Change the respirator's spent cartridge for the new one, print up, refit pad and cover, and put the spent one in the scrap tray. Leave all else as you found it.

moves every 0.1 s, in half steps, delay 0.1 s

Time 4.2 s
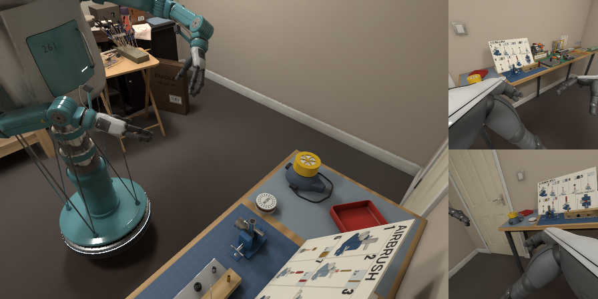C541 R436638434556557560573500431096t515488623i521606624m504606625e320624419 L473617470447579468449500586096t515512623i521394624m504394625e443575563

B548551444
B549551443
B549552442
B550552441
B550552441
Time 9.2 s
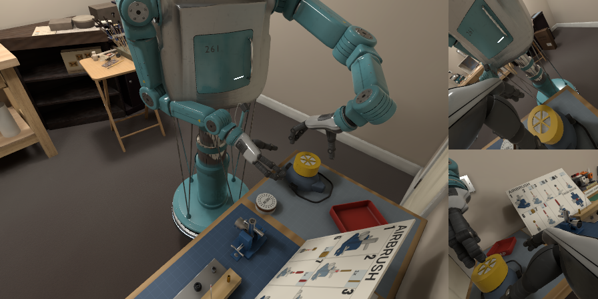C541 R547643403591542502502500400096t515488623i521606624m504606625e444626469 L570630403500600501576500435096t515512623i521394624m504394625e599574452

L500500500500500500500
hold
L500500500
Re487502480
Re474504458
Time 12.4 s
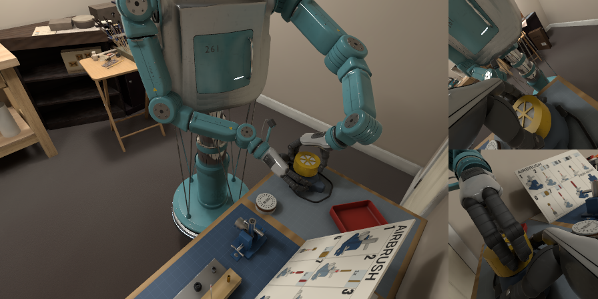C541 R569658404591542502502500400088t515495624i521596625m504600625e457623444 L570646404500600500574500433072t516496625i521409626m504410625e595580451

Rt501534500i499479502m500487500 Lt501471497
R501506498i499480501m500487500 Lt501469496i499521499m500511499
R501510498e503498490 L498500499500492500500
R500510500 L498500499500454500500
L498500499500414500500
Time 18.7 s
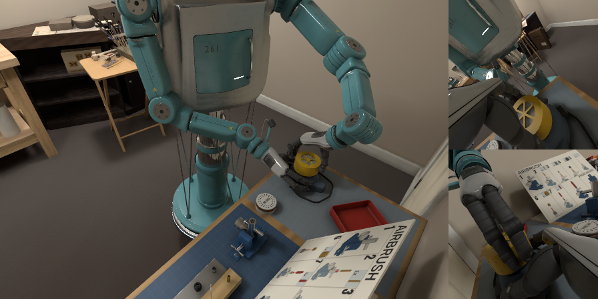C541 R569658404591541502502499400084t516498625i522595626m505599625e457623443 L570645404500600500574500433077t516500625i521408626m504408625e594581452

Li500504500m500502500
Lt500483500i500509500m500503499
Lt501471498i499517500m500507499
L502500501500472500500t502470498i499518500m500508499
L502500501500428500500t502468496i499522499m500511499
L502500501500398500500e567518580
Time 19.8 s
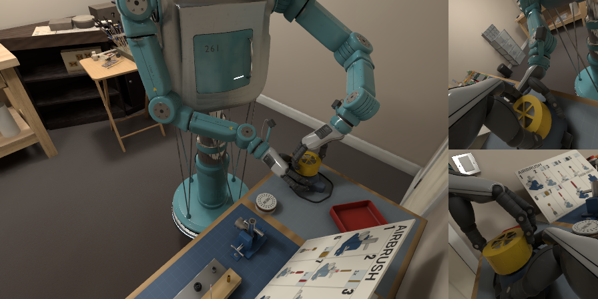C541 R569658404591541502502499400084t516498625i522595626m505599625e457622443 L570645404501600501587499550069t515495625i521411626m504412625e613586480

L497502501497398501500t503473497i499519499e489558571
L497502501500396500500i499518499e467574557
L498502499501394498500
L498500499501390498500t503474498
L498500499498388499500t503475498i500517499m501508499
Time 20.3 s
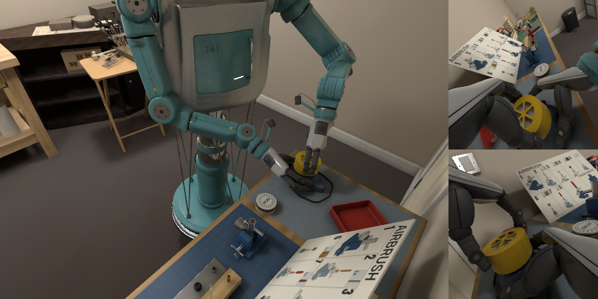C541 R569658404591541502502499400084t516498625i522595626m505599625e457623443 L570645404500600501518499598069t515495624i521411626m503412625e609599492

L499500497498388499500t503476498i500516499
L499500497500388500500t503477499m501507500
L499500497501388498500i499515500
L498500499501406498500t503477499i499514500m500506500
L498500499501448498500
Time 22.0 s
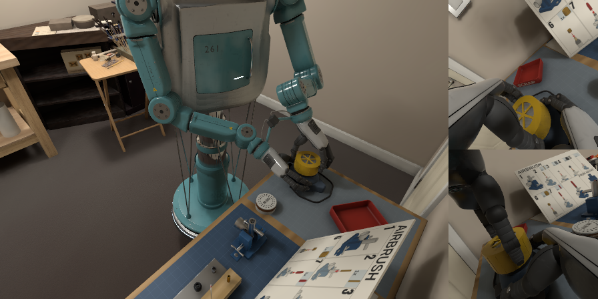C541 R569658404591541502502500400084t516498625i522595626m506599625e457623443 L570645404500600500426500567082t514502624i521405625m503405626e583616483

L502500501502606501500m501499500e595452547
L500500500501610503500
L500500500499610502500
L502500501499608502500
L503500499499606502500
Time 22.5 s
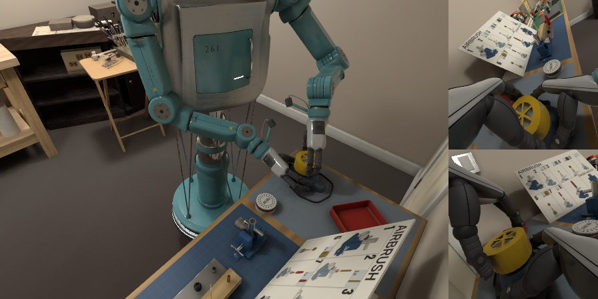C541 R569658404591541502502500400084t516498625i522595626m506600625e457623443 L570645404501600501525499597086t515503624i521403625m504403626e608600492

L503500499501606503500e542430461
L504498497501602503500e528436445
L506498496499600502500
L501500498499604502500
L499500497502608501500
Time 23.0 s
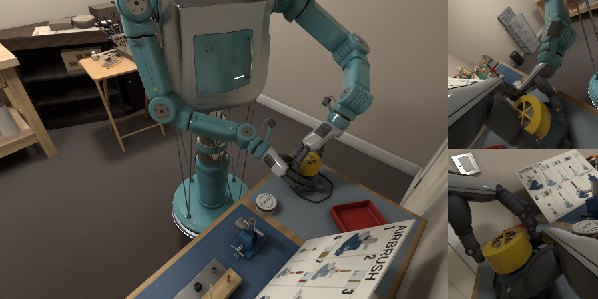C541 R569658404591541502502500400084t516498625i522595626m506600625e457623443 L570645404500600500593500536086t515503624i521403625m504403626e611589478

L501500498500610500500
L501498498500610500500
L500500500500610500500
L501500498501602498500
L501500498501564498500
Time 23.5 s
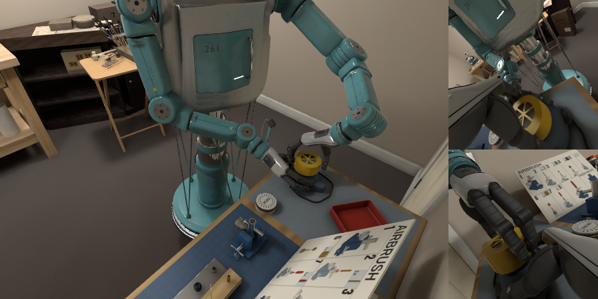C541 R569658404591541502502500400084t516498625i522595626m506599625e457623443 L570645404499600500581501441086t515503624i521403625m504403626e596584454

hold
Rt497532499m499487500 L504502502501504498500
hold
hold
Lt500497500i500503500m500502500
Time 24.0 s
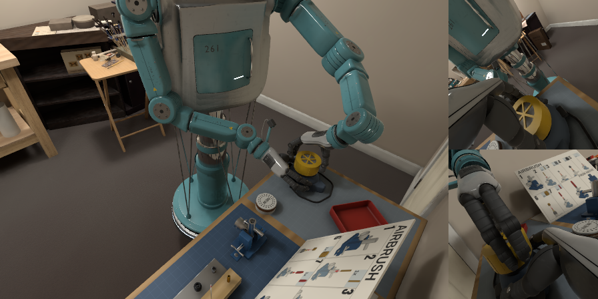C541 R569658404591541502502500400084t516498625i522595626m505600625e457622443 L570645404500600500574501433086t515503624i521403625m504403626e594583452

L501500498t500491500i500508500m500508500
Lt500494500i500504500m500502500
Lt500492501i500505501m500503500
Lt500481500i500511501m500506500
Lt501470498i500519500m500511499
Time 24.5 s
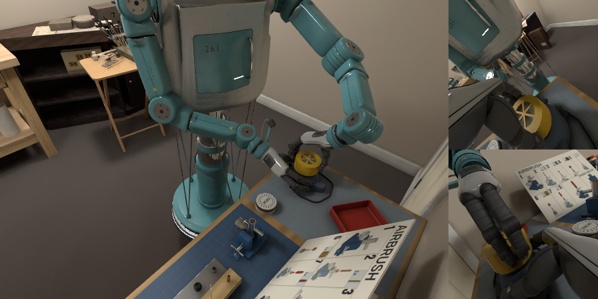C541 R569658404591541502502500400084t516498625i522595626m505600625e457622443 L570644404500600500574500433072t515496625i521409626m504408626e594583452

L500502500500492500500t501469497i500520499
L500502500500454500500t502469496i499521499m500509499e533506532
L500502500500414500500
L502502501500394500500
L500502500500390500500
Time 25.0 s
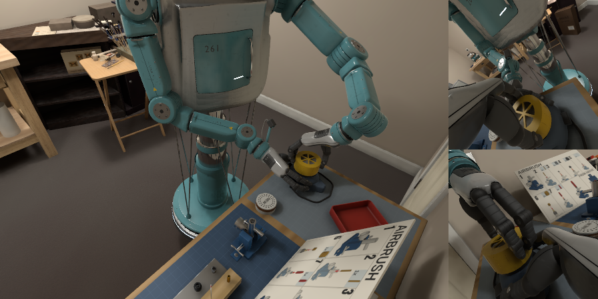C541 R569658404591541502502500400084t516498625i522595626m505600625e457622443 L570644404500600500595500470069t515495625i521410626m504411625e600585459

L500502500500390500500e556514597
L500502500500390500500
L500502500499392502500
L498500499499394502500e508530573
L498500499500396500500e477564564
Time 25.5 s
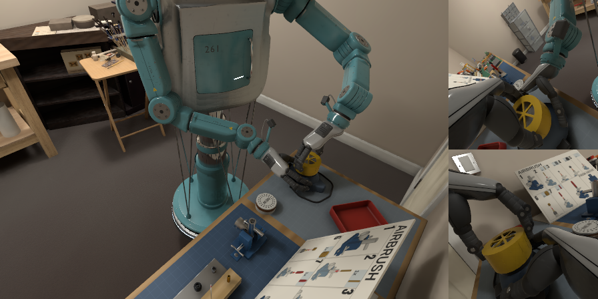C541 R569658404591541502502499400084t516498625i522595626m505600625e457623443 L570644404500600501569500572069t514495625i521410626m504411625e614590486

L498500499500394500500e461572547
L499500497499392497500
L499498497499390497500
L501498498500388500500t505469496
L502498496500388500500
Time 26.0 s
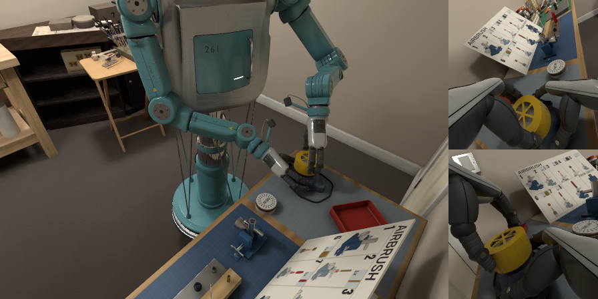C541 R569658404591541502502499400084t516498625i522595626m505600625e457623443 L570644404500600500488500599069t514494625i521410626m504411625e604604493

L502498496501388498500
L501496498501390498500
L499496497501424498500
Lt503470497i499520499
L500502500503494499500
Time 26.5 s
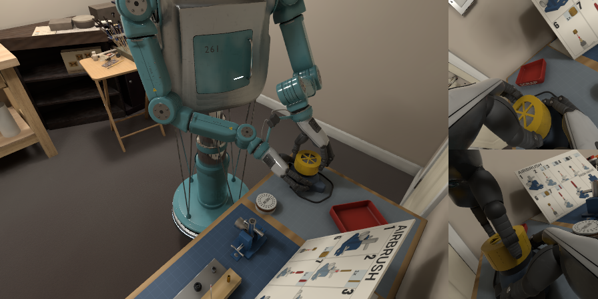C541 R569658404591541502502499400084t516498625i522595626m505600625e457623443 L570643404499600499418500557069t515494625i521410626m504411625e581616482

L500502500503498499500t504472497i499519499m500507499
hold
L501500498
L503482499t502473497i499519499
L502458496i500518499m501507500
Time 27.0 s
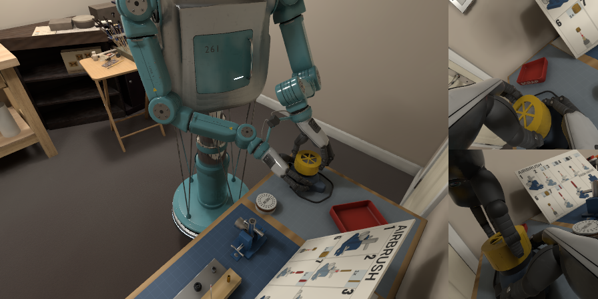C541 R569658404591541502502499400084t516498625i522595626m505600625e457623443 L570643404500600500417500556069t516494625i520410626m503411625e581616481

L496454471
L494464437500502500500t501474498
L493482407e480466423
L492498391500504500500t501476498i499517500m501506500
L492512386
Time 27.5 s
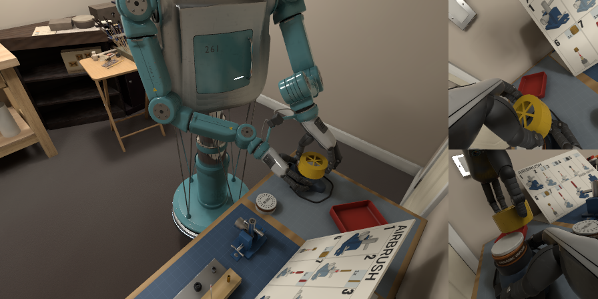C541 R569658404591541502502499400084t516498625i522595626m505600625e457623443 L568635386500600500418500557069t516495625i521410626m504411625e576609464

L490522390t501474497i499518499m501507499
L494546410498502499500
L495572437498504499500e470472465
L499590466e487484482
L502590487t500476498i499517500m500506500e497492492
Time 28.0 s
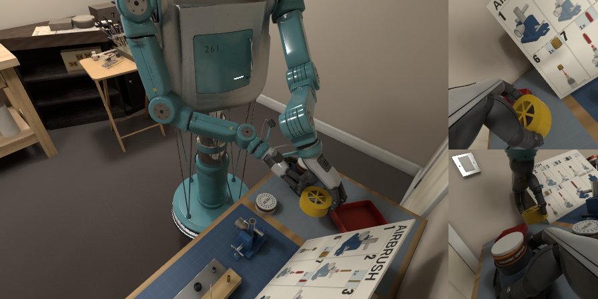C541 R569658404591541502502499400084t516498625i522595626m505600626e457623443 L566646366500600501419500559069t516494625i521410625m504410625e568600452

L501572498t500477499i499516500e501498498
L502546501t500478499e501498498
L502524501i499516500
Lt502476498i499517500
Lt502472497i499519499m501508499
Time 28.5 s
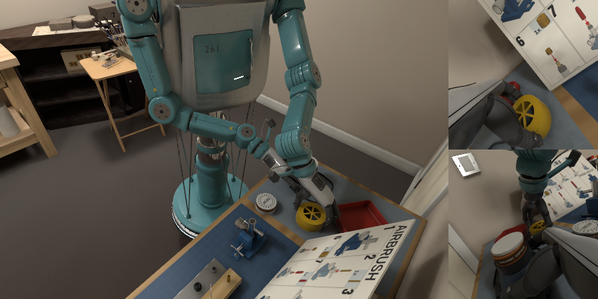C541 R569658404591541502502499400084t516498625i522595626m505600625e457623443 L567659365500600500419500559070t515495625i521410625m504410625e567599450

Lt502471497i499520499
L500502500t502475498i499517500m501507500
Lt501490500i500507500m500503500
Lt500501500i500499500m500499500
Li500499500m500499500
Lt500502500i500498500m500498500
Lt500502500i500498500m500497500
Lt500505500i500495500m500495500
Lt500508500i500493500m500493500
Li500495500m500494500
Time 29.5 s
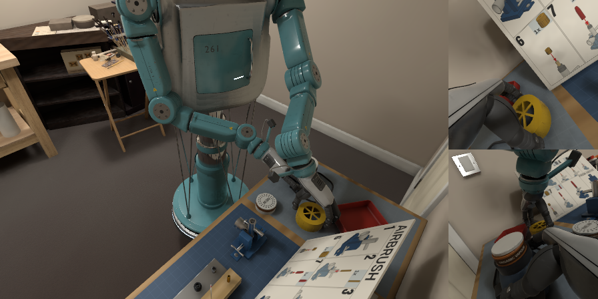C541 R569658404591541502502499400084t516498625i522595626m505600625e457623443 L567660365500600500419500559080t515500625i521405625m504405626e567599450

hold
hold
L500482500
L500456500
L503430504499500502500
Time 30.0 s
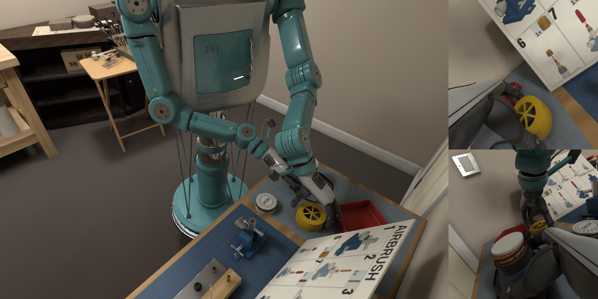C541 R569658404591541502502499400084t516498625i522595626m505600625e457623443 L566657366500600500419500559090t515505625i521401625m504401626e567599450

L504414509496500503500
L507422535492500507500
L510442565485500513500e569532563
L514464592478500518500e577546597
L517480609471500522500e574550624
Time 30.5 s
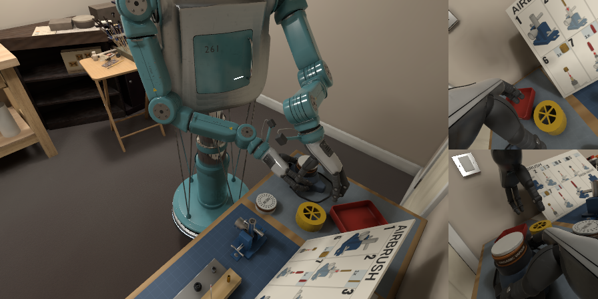C541 R569658404591541502502499400084t516498625i522595626m505600625e457623443 L568638375493599490420500559090t515505625i521401625m504401626e579602458

L518490616471500523500e567542643
L517494618471500523500e559526650
L515498599477500520500
L509504572484500514500
L505506538489500508500
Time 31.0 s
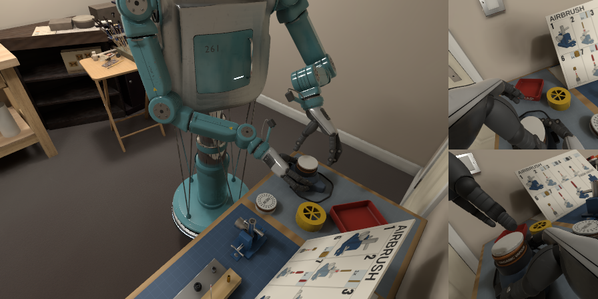C541 R569658404591541502502499400084t516498625i522595626m505600625e457623443 L571635403475591466420500559090t515505625i521401625m504401626e596611494

L504504515
hold
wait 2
Lt500501500i499499500m500508499
Lt500503499i497497499m500532490
Lt500505499i495495499m501551469
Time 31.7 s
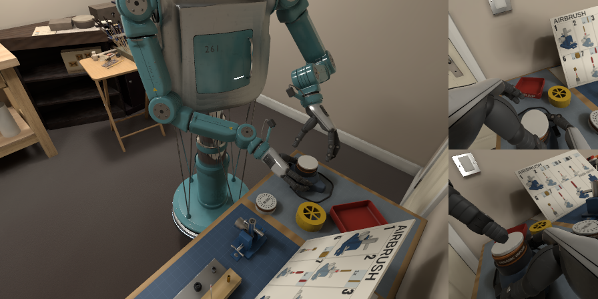C541 R569658404591541502502499400084t516498625i522595626m505600625e457623443 L572635406473589463420500559089t515506625i521401625m504402625e598611501

Lt500506499i495495499m502545454
Lm502525459
hold
hold
Li500498499
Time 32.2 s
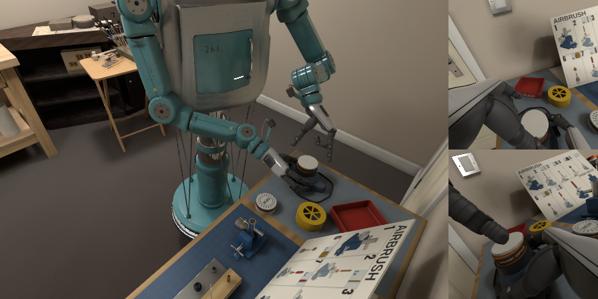C541 R569658404591541502502499400084t516498625i522595626m505600625e457623443 L572635406473589463420500559071t515512623i516396624m506456577e598611501

Lm500500499
hold
hold
L498524495t500492501i500503500
L496546491t500490501i500504500
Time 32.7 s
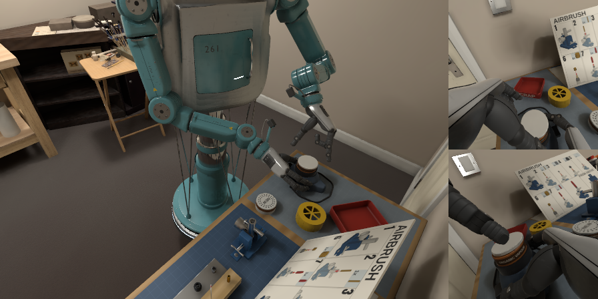C541 R569658404591541502502499400084t516498625i522595626m505600625e457623443 L572636406473589463420500559070t515512623i516398625m506456574e598611501

L495552493t500491501i500503500
L497544496t500494501
L500526500
hold
Lt500497500i500495499
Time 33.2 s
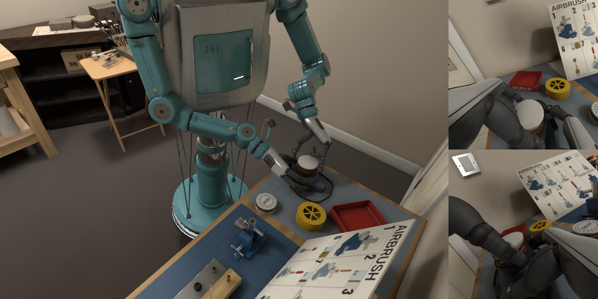C541 R569658404591541502502499400084t516498625i522595626m505600625e457623443 L571646405473589463420500559054t515501625i516407627m506456574e595613503

Lt500487501i500505501m500500498
Lt500500499i500497498m500501500
Li500498498m500500501
Lt500506499m500500501
Lt500503500
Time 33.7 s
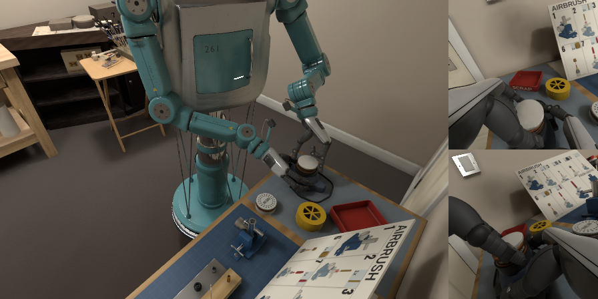C541 R569658404591541502502499400084t516498625i522595626m505600625e457623443 L571646405473589463420500559051t515498624i516407627m506457574e595613503

hold
L501502498
Lt500489501i500501500m500500499
Lt499500500i500491498
Lt500501500i500495498m500500501
Li499494498m500500501
hold
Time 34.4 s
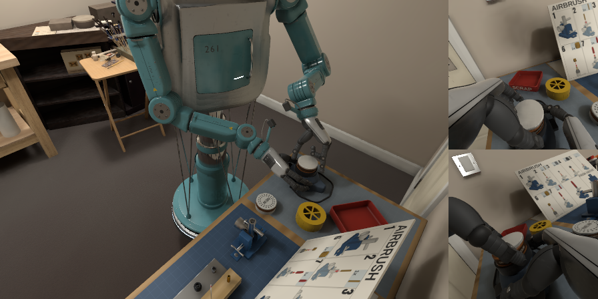C541 R569658404591541502502499400084t516498625i522595626m505600625e457623443 L571646405473589463420500559053t515498625i516404627m506456574e595613503

hold
Lt500498499i500499498
Lt500492500i500499499
Lt500489500i500492498
Lt500488500
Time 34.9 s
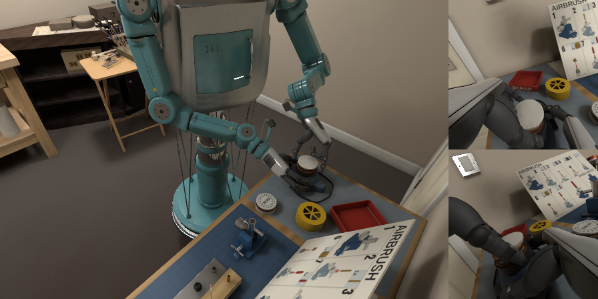C541 R569658404591541502502499400084t516498625i522595626m505600625e457623443 L571646405473589463420500559049t515495624i515406626m506456575e595613503

Lt500501500i500500499
Lt500499500i500509501m500500498
Lt500495500i500515502m500500497
Lt501489499i501514501m500500497
Lt500501500i500498499m500500501
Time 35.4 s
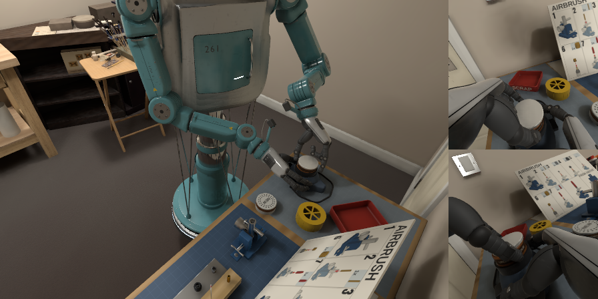C541 R569658404591541502502499400084t516498625i522595626m505600625e457623443 L571646405473589463420500559039t515487625i515411627m506456572e595613503

Li500498499
Lt499500500i500494499
Lt500492499i500504500m500500499
Lt501486499i501509501m500500497
Lt501487498i501510500
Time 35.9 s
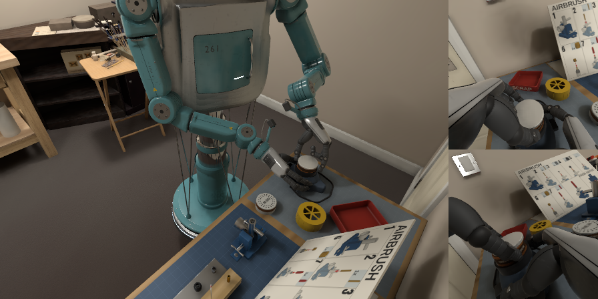C541 R569658404591541502502499400084t516498625i522595626m505600625e457623443 L570646405473589463420500559035t515485624i515413626m506456573e595613503

Lt500487499i500509500m500500497
Lt500487498m500500497
L503498499i500508499m500500497
L503484499500500500500m500500497
L509468496m500500497e516488490
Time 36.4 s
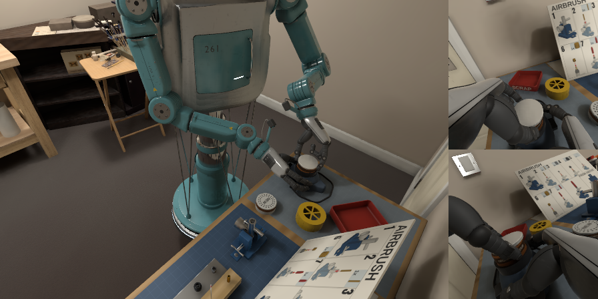C541 R569658404591541502502499400084t516498625i522595626m505600625e457623443 L570646405473589464420500560032t515483624i515415626m506456568e595613503

L530464488i501509500m500500497
L557470479m500500497
L583492472m500500497
L602512466t497487498i500499500m500499498
L612530464t492487499i499493500
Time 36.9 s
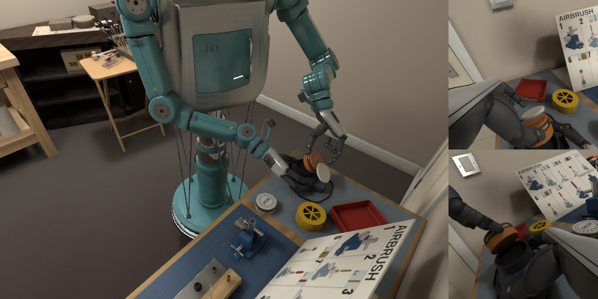C541 R569658404591541502502499400084t516499625i522595626m505600626e458622443 L583636400470588463421499561043t529498624i516423626m506456564e603606501

R504504497500500500500 L501504498500500500500m500500502
Rt498530499m501485500 L455512513t481475501i500498500m500500503
Lt484487500i500503500
R504504497 Lt490487500i500505500m500500501
Lt491485499i500505500m500500499
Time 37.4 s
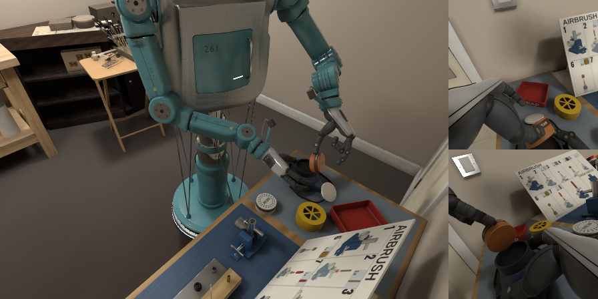C541 R570658404591541502502499400084t516498625i522595626m505600625e458623443 L582634399467587462421497561034t525487624i515420626m506456566e603607501

Lt492483498i501506499
Lt492482498i501506499m500500498
L502520501t492483498i501506499
L495522502504498493500t494499500i499497500m500502508
L487526504t492501500
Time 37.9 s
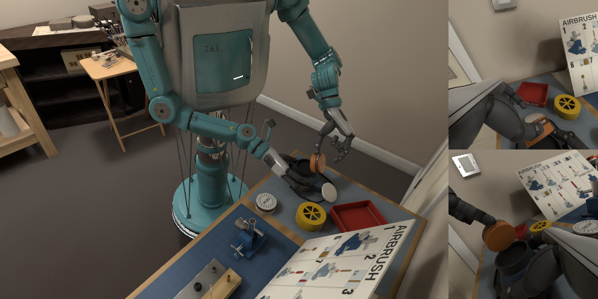C541 R570658404591541502502499400084t516498625i522595626m505600625e458622443 L581634400468587462421497561025t525482624i516428625m506456564e603607501

L482528504502496492500t491501501
L479522505502496492500t490495500m500499504
L479520507502498492500t489492500
L483520507501498494500t488489499
L487520509501498494500t490487499e492506503
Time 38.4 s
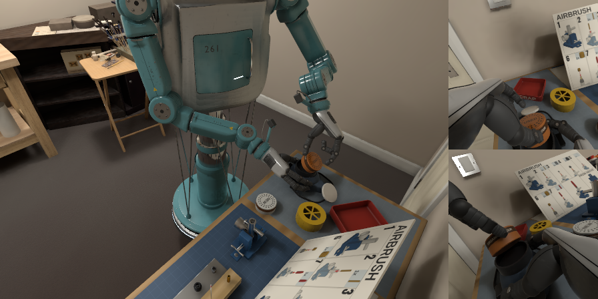C541 R570658404591541502502500400084t516498625i522595626m505600625e457623443 L575638402472589464420499560036t517491625i515423625m506457574e599610500

L489520508t492486498
L495518506502498496500t495487498
L498512504502498496500t496488498
L504508502t498489498
hold
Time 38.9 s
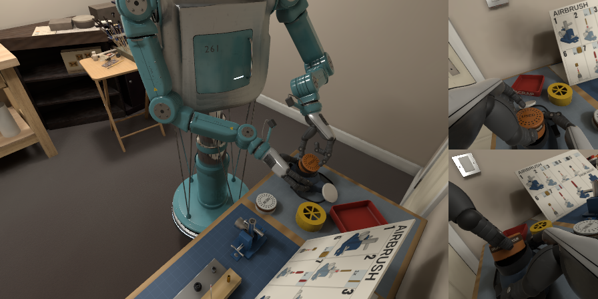C541 R570658404591541502502500400084t516498625i522595626m505600625e458622443 L572641403475590464419501559029t511484624i515423625m506457574e596612500

Lt499490499
L501500498500500500500t499490499
Lt500490499
L503502499
Lt501493500
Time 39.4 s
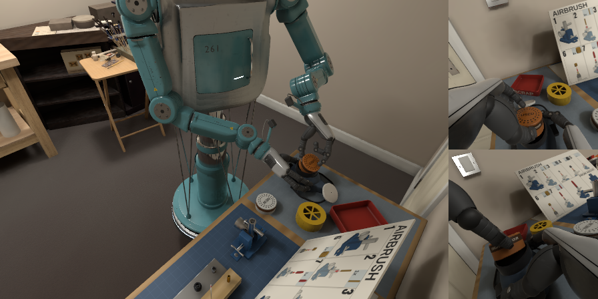C541 R570658404591541502502499400084t516498625i522595626m505600626e458622443 L572641403474590464419500559026t512481624i515423625m506457574e596612500

Lt502494500
hold
L500500500500500500500t502495500
Lt502495500
Lt502497500
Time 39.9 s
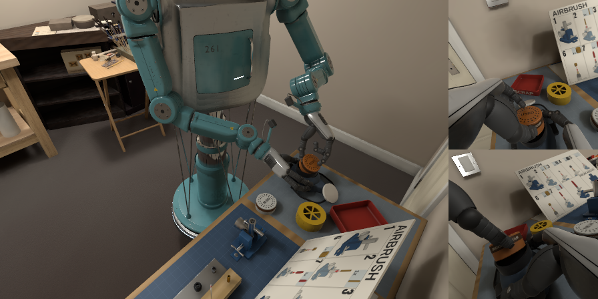C541 R570658404591541502502499400084t516498625i522595626m505600626e458622443 L571641404474590464419500559025t514480624i515423625m506457574e596612501

hold
Lt501499499
Rt500531499m500486500 L500500500
Lt501500499
hold
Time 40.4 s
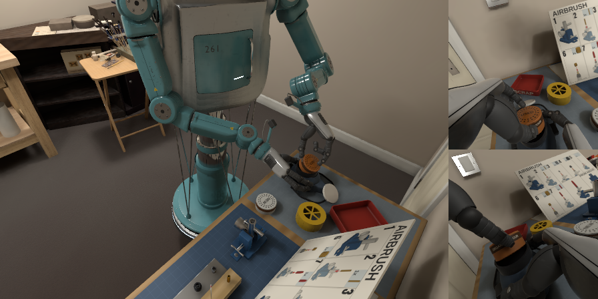C541 R570658404591541502502499400084t516498625i522595626m505600626e458622443 L571641404474590464419500559025t515480624i515423625m506457574e596612501

Lt501501500
L503502499t501506500i500496500
L508504497t500513501i500490501
L510506498500502500500t500519500i500485500
L502504501t499516500i500487500
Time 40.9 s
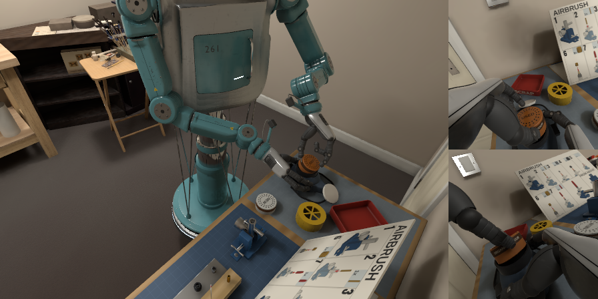C541 R570658404591541502502499400084t516498625i522595626m505600626e458622443 L572641404474590464419500559037t516488624i515417626m506457574e597612501

L496500504t499509500
L493498505i500497500
L494498504
Lt500499500
hold
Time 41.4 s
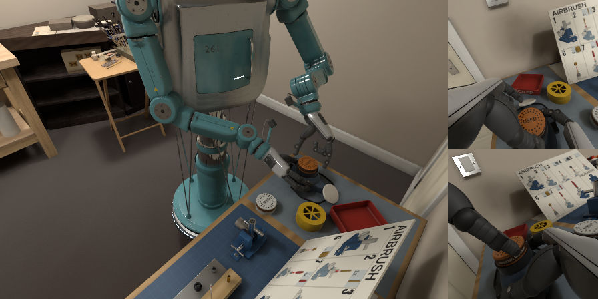C541 R570658404591541502502499400084t516498625i522595626m505600626e458622443 L571641404474590464420500560054t515501624i515406625m506457574e597612501

hold
hold
hold
L499500502
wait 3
L500510500494500504500
L500520500489500508500
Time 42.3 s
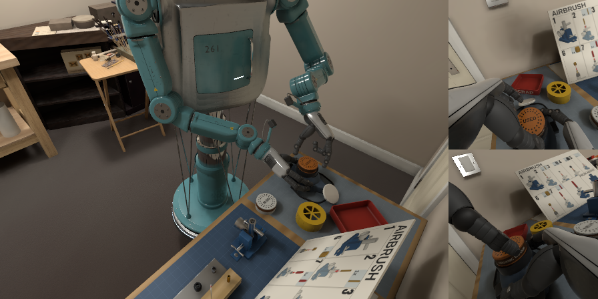C541 R570658404591541502502499400084t516498625i522595626m505600626e458622443 L571641404474589464420501560053t515499624i515406625m506457574e596612503

L500524500492500507500
L500522500
L500514500
hold
hold
